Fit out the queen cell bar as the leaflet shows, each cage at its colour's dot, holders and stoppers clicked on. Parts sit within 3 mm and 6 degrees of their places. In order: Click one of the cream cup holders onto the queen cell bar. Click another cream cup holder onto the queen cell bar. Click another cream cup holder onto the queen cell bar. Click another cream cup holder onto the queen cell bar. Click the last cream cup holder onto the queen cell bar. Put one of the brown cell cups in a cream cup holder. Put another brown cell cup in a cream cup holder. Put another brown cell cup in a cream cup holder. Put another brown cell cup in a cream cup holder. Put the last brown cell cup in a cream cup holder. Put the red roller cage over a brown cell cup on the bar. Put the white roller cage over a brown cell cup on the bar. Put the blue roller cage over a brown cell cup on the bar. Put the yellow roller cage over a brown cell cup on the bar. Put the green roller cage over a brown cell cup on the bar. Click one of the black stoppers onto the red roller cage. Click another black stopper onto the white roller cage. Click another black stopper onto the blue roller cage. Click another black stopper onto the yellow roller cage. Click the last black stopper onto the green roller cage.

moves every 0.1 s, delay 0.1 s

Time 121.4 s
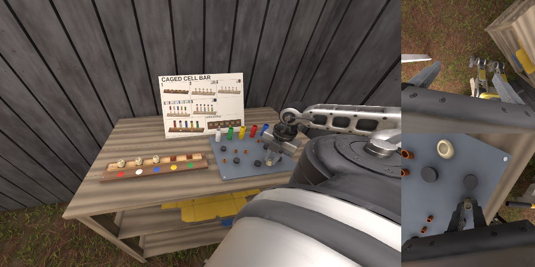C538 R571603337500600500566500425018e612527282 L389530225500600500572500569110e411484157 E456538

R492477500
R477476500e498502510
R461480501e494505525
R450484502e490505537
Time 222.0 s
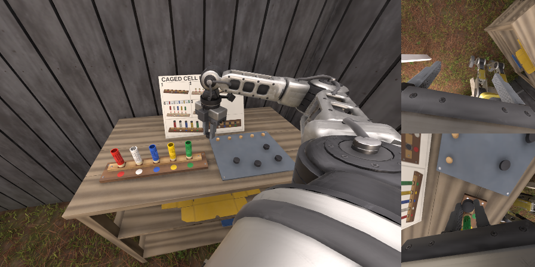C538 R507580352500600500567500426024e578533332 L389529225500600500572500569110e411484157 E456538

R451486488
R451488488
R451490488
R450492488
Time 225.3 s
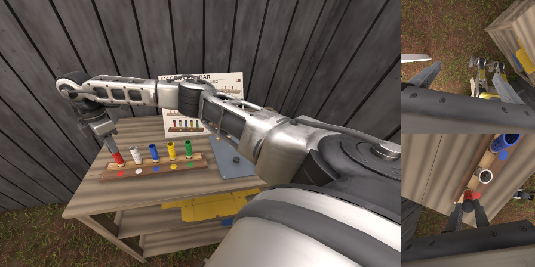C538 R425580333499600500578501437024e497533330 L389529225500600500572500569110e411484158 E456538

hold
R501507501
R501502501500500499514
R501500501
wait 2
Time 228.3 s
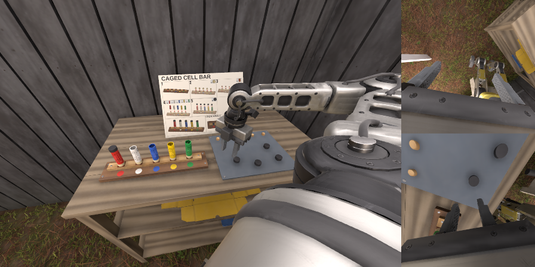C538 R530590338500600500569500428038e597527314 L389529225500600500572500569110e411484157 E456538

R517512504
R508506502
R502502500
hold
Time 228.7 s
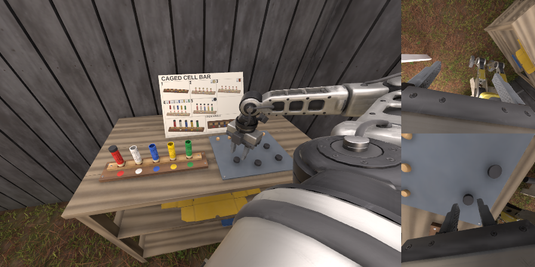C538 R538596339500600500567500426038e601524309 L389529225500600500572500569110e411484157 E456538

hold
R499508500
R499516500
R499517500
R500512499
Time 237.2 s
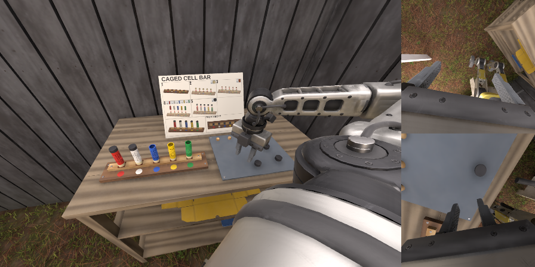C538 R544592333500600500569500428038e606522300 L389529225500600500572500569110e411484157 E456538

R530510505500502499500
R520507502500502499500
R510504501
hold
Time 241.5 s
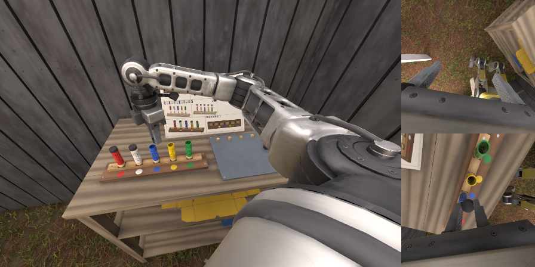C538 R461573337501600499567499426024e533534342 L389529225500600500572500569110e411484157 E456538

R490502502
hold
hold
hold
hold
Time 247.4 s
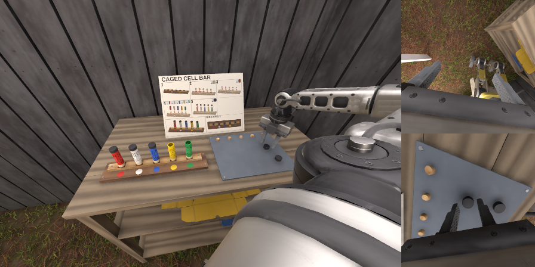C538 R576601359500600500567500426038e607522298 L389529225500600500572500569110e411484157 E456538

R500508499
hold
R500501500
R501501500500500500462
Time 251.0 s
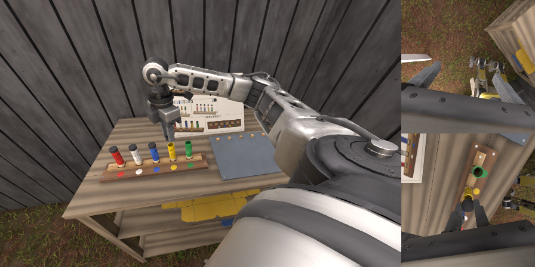C538 R473574340500600500567500426024e544534342 L389530225500600500572500569110e411484157 E456538

R500507500
R500512500
R501513500
R500510500
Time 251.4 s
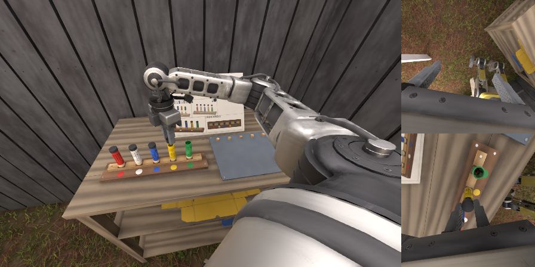C538 R473577340500600500567500426024e544535342 L389530225500600500572500569110e411484157 E456538

R500507500500497500500
R500505500500494500500
R500505500500492500500
R500506500500491500500
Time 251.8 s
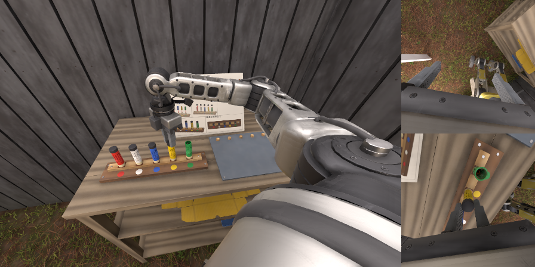C538 R474580340500600500571500430024e544537342 L389530225500600500572500569110e411484157 E456538

R500507500500493500500
R500509500499495500500
R501512500
R501515500
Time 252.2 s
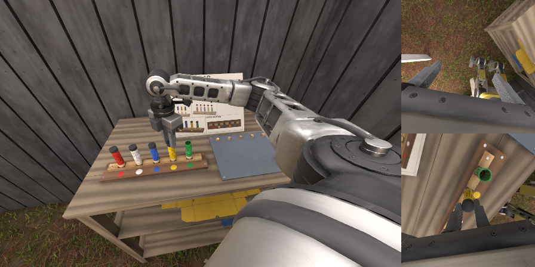C538 R473581340499600500578501437024e544537343 L389530225500600500572500569110e411484158 E456538

hold
hold
hold
R501507501
R501502501499500499514
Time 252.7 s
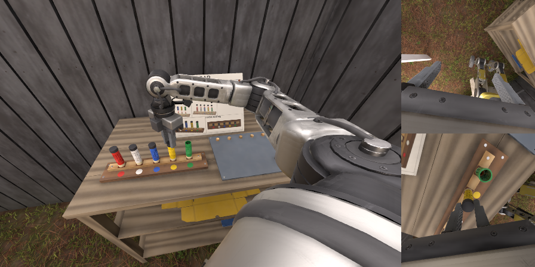C538 R473581340499600500578501437024e545537343 L389530225500600500572500569110e411484158 E456538

R501500500
hold
hold
R500497500
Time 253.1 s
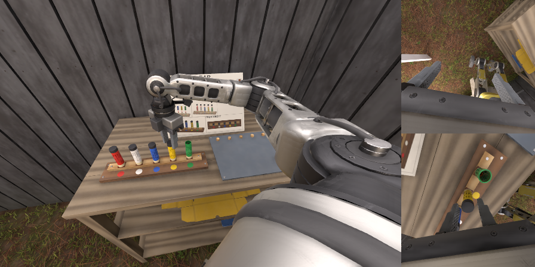C538 R474581340500600500578500437038e545537342 L389529225500600500572500569110e411484157 E456538

R501488501
R506479501
R523483501
R541493501
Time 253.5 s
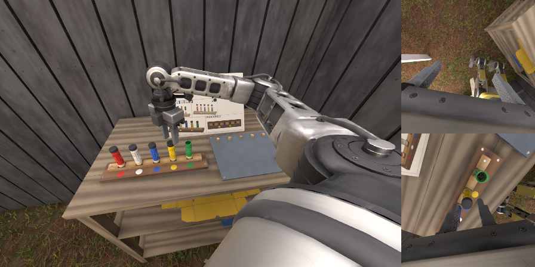C538 R476575340500600500578500437038e545535342 L389529225500600500572500569110e411484157 E456538

R552502501500501500500
R555506501500502500500
R556508502500502500500
R556510502500502499500
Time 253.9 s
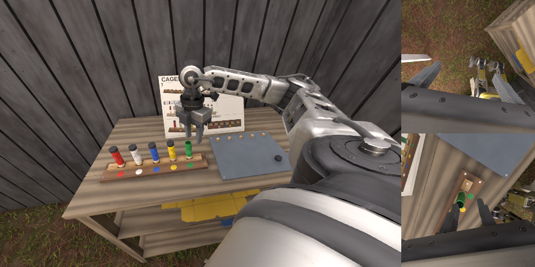C538 R495576340499600500577500436038e566534337 L389529225500600500572500569110e411484157 E456538

R556511501500503499500
R555511501
R555512502500502500500
R555512502500503500500e541486455
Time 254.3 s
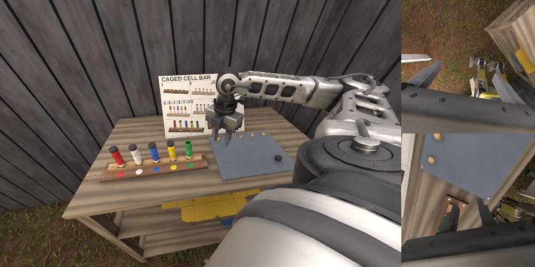C538 R519580341500600500575500433038e589530323 L389529225500600500572500569110e411484157 E456538

R556513502e534489454
R555513502500502500500
R555513502500503500500
R555514501500503499500
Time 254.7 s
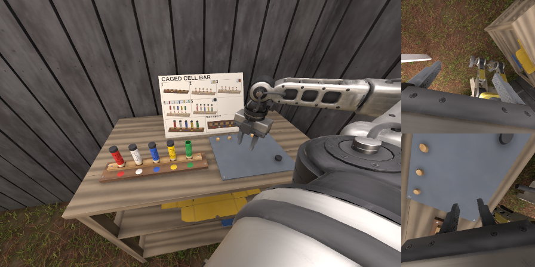C538 R546586341499600500572501430038e604524303 L389529225500600500572500569110e411484157 E456538

R555514501500502499500e512492464
R554515502500502500500e509495468
R549514502500503500500e506495474
R542513501e504498481
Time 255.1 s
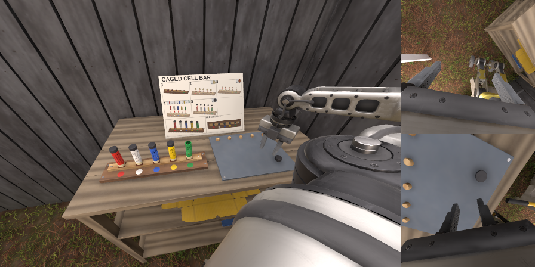C538 R570593342499600500569501428038e610520287 L389529225500600500572500569110e411484157 E456538

R531510501500502499500
R521507501500502499500
R510504500500502500500
R503501500500501500500
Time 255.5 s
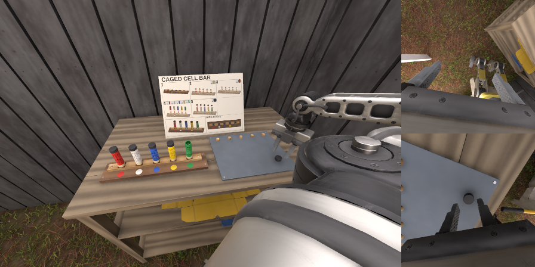C538 R582597342500600500567500426038e612519281 L389530225500600500572500569110e411484157 E456538

R500500500
hold
R499502500
R499508500
R499515500
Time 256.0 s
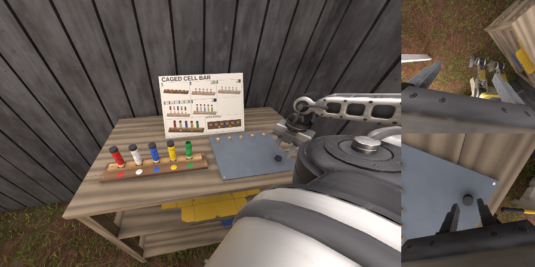C538 R582597342500600500567500425038e612519280 L389530225500600500572500569110e411484157 E456538

R499516501
R500513501
R500507500
R500503500
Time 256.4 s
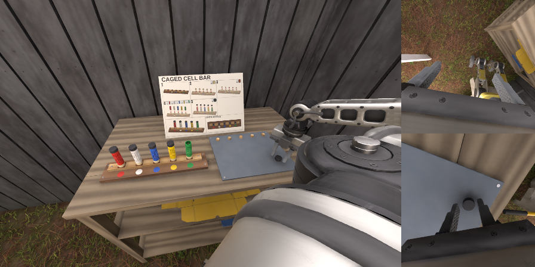C538 R582603342500600500567500425038e611520283 L389530225500600500572500569110e411484157 E456538

hold
hold
R500500500500500500462
hold
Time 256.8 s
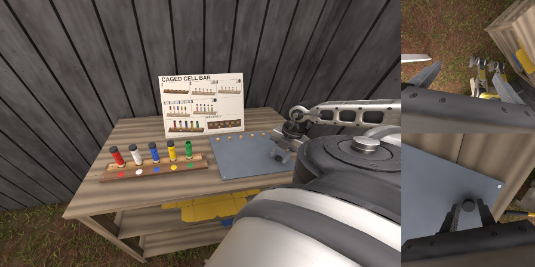C538 R582604342500600500567500425038e611520283 L389530225500600500572500569110e411484157 E456538

hold
hold
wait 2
R495491500
R487481500e500500499
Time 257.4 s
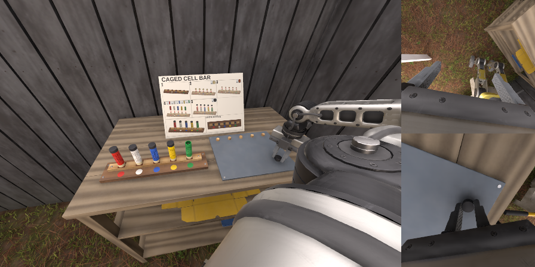C538 R581604342500600500567500425024e611520283 L389530225500600500572500569110e411484157 E456538

R474477500e500501503
R463477500e497502513
R455478500e495503521
R451479499e493504526
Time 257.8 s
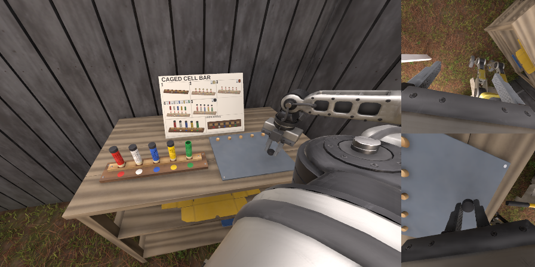C538 R569594342500600500567500425024e611520285 L389530225500600500572500569110e411484157 E456538

R449481500e490507532
R449482500e487510536
R449483500
R449484500
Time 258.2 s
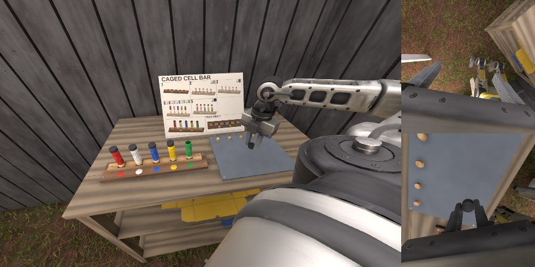C538 R547585342500600500567500425024e606523299 L389529225500600500572500569110e411484157 E456538

R448485500
R448485500
R448486500
R447487500
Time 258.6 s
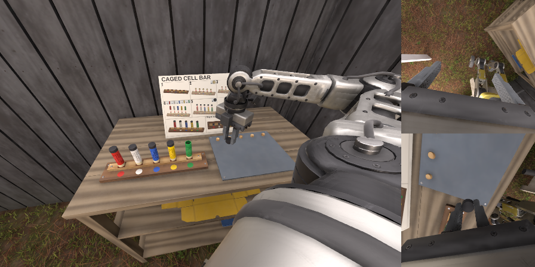C538 R525578342500600500567500425024e595528318 L389529225500600500572500569110e411484157 E456538

R447488500
R448490500
R452493499e453504525
R458496499e460502518
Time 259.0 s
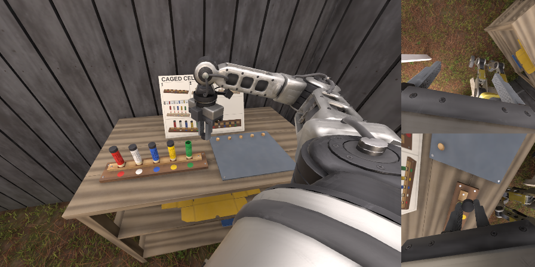C538 R502574342500600500567499425024e575533334 L389529225500600500572500569110e411484157 E456538

R469500500e471502511
R480503500e482503506
R490503500e491501503
R497501500
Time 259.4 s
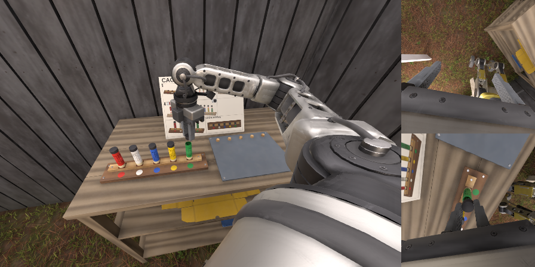C538 R490575342500600500567500426024e561535339 L389530225500600500572500569110e411484157 E456538

hold
hold
hold
hold
R500506501
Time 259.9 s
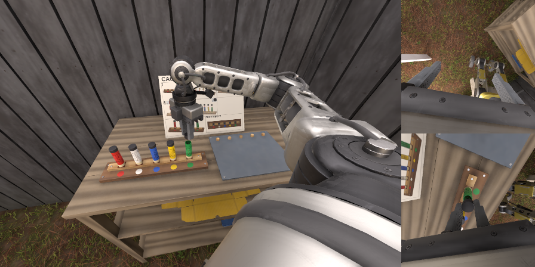C538 R490574342500600500567500425024e560533340 L389529225500600500572500569110e411484157 E456538

R500512501
R500513501
R500510500
R500507500500497500500
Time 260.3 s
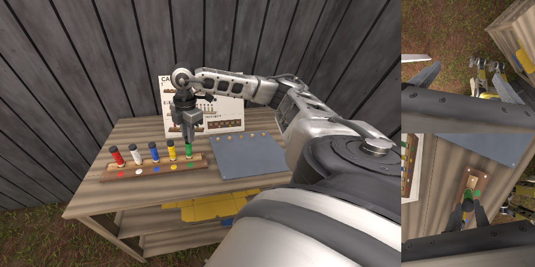C538 R490578343500600500567500425024e560535339 L389529225500600500572500569110e411484157 E456538

R500505500500494500500
R500505500500492500500
R500506500500491500500
R500507500500492500500
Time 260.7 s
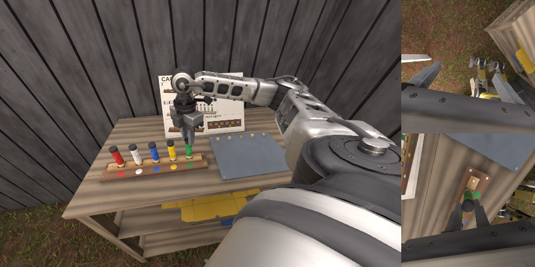C538 R490580343500600500573500432024e561536339 L389529225500600500572500569110e411484157 E456538

R500509500500495500500
R501512500
R501515500499499499500
R501515500
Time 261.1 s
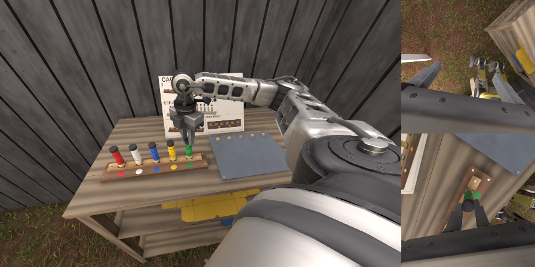C538 R489580343499600501577501437024e561536340 L389529225500600500572500569110e411484158 E456538

hold
hold
R501507500
R501501500499500499514
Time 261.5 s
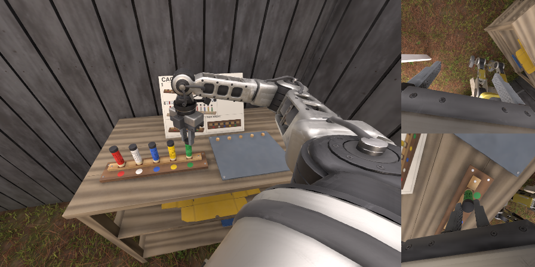C538 R489581343500600501578501437024e561536340 L389529225500600500572500569110e411484158 E456538

R501500500
R500499500
hold
R500498500
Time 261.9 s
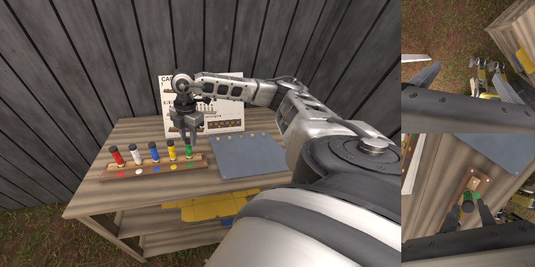C538 R490581343500600500578499437038e561536339 L389529225500600500572500569110e411484157 E456538

R501489499
R504479495
R512473488
R520471481500500500540
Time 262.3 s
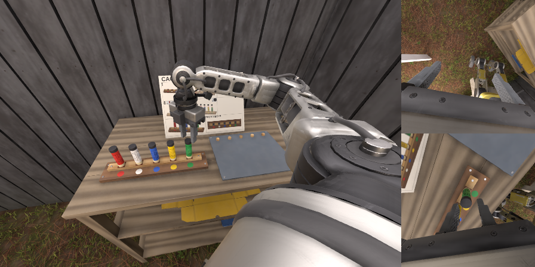C538 R491575341500600500578499437038e561535339 L389529225500600500572500569110e411484157 E456538

R524472480500500500540
R525475483500500500540
R521483489500500500532
R515492494
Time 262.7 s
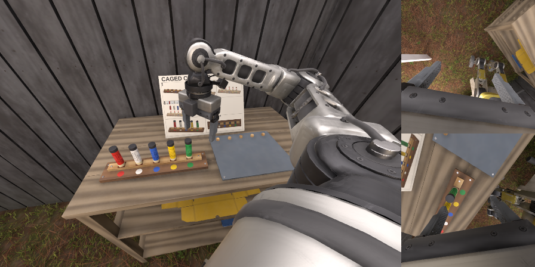C538 R501563333500600500578500437105e569531337 L389529225500600500572500569110e411484157 E456538

R507497497
hold
R500500500
hold
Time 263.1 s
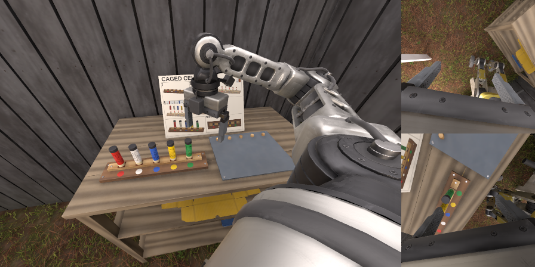C538 R504562332500600500578500437110e572530335 L389529225500600500572500569110e411484157 E456538

hold
hold
hold
hold
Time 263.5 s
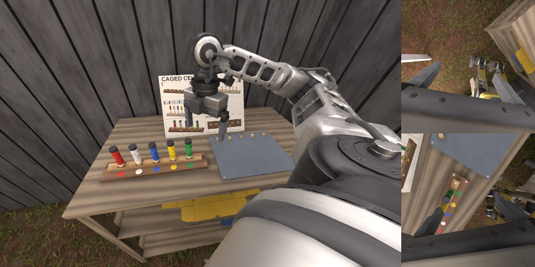C538 R504562332500600500578500437110e572530335 L389529225500600500572500569110e411484157 E456538

hold
hold
hold
hold
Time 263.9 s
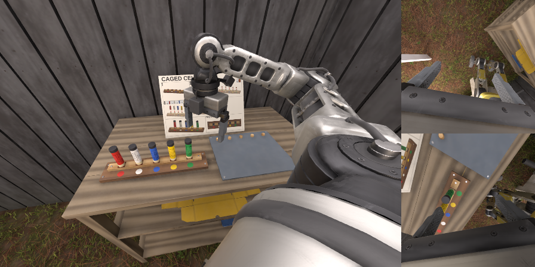C538 R504562332500600500578500437110e572530335 L389529225500600500572500569110e411484157 E456538

done
